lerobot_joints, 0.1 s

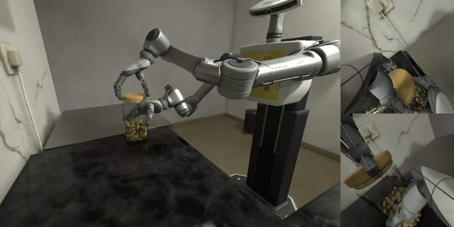R joints 30 27 -40 109 -16 -66 133, 724 -109 83, 69 60 -41, 66 -75 0, 93, tips 10 -5 133, 25 105 136, 7 104 135, -11 104 131. L joints 82 12 -54 80 40 -97 71, 723 -116 195, 1 1 -100, -100 1 -1, 95, tips 9 7 134, 25 -102 136, 6 -106 135, -11 -103 131. Torso joints 666. Camera 870 553 329, -40 -86 -31, -90 43 -2
{"right_j1.pos": 29.7, "right_j2.pos": 26.8, "right_j3.pos": -40.1, "right_j4.pos": 108.9, "right_j5.pos": -15.8, "right_j6.pos": -65.9, "right_j7.pos": 132.8, "right_grip.pos": 90, "right_thumb_x.pos": 9.5, "right_thumb_y.pos": -5.0, "right_thumb_z.pos": 133.3, "right_index_x.pos": 24.9, "right_index_y.pos": 104.6, "right_index_z.pos": 136.2, "right_middle_x.pos": 6.5, "right_middle_y.pos": 103.6, "right_middle_z.pos": 135.2, "right_ring_x.pos": -11.0, "right_ring_y.pos": 103.6, "right_ring_z.pos": 131.2, "left_j1.pos": 82.4, "left_j2.pos": 12.1, "left_j3.pos": -54.3, "left_j4.pos": 80.0, "left_j5.pos": 40.4, "left_j6.pos": -97.0, "left_j7.pos": 70.9, "left_grip.pos": 91, "left_thumb_x.pos": 9.2, "left_thumb_y.pos": 6.8, "left_thumb_z.pos": 133.8, "left_index_x.pos": 25.0, "left_index_y.pos": -102.3, "left_index_z.pos": 135.7, "left_middle_x.pos": 6.1, "left_middle_y.pos": -105.5, "left_middle_z.pos": 135.0, "left_ring_x.pos": -11.2, "left_ring_y.pos": -102.9, "left_ring_z.pos": 131.4, "t1.pos": 666.1}

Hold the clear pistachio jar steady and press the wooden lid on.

{"right_j1.pos": 29.6, "right_j2.pos": 26.8, "right_j3.pos": -40.1, "right_j4.pos": 108.9, "right_j5.pos": -16.0, "right_j6.pos": -65.7, "right_j7.pos": 132.9, "right_grip.pos": 75, "right_thumb_x.pos": 7.6, "right_thumb_y.pos": 27.0, "right_thumb_z.pos": 134.3, "right_index_x.pos": 24.0, "right_index_y.pos": 91.3, "right_index_z.pos": 138.2, "right_middle_x.pos": 6.6, "right_middle_y.pos": 92.9, "right_middle_z.pos": 135.4, "right_ring_x.pos": -11.0, "right_ring_y.pos": 95.6, "right_ring_z.pos": 132.1, "left_j1.pos": 82.2, "left_j2.pos": 12.4, "left_j3.pos": -54.2, "left_j4.pos": 80.5, "left_j5.pos": 40.4, "left_j6.pos": -97.2, "left_j7.pos": 70.9, "left_grip.pos": 77, "left_thumb_x.pos": 9.2, "left_thumb_y.pos": -3.4, "left_thumb_z.pos": 135.8, "left_index_x.pos": 23.8, "left_index_y.pos": -98.3, "left_index_z.pos": 135.6, "left_middle_x.pos": 6.2, "left_middle_y.pos": -99.5, "left_middle_z.pos": 135.1, "left_ring_x.pos": -11.1, "left_ring_y.pos": -101.6, "left_ring_z.pos": 131.5, "t1.pos": 666.0}
